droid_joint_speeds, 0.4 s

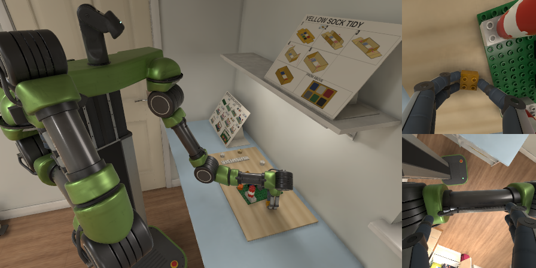R joints 3 79 131 2 110 -2, 248 -232 1394, 0 0 -100, 100 0 0, 126, tips 0 -75 146, 12 74 147, -12 74 147. L joints 23 24 78 -41 -108 -86, 524 488 814, 0 0 -100, -62 78 0, 28, tips 0 23 146, 12 -22 147, -12 -23 147. Torso joints 595. Base. Camera 726 -324 1699, -54 65 -54, 76 65 2

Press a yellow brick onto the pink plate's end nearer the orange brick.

[0.00, 0.00, 0.00, 0.00, 0.00, 0.00, 0.00, 0.000, 0.000, 0.000, 0.000, 0.000, 0.000, 0.000, 0.000, 0.000, 0.10, -0.20, 0.76, -0.02, 0.05, -0.93, 0.92, 0.000, -0.061, -0.032, 0.000, 0.050, -0.022, 0.000, 0.050, -0.022, 0.000, 0.000, 0.000, 0.000]
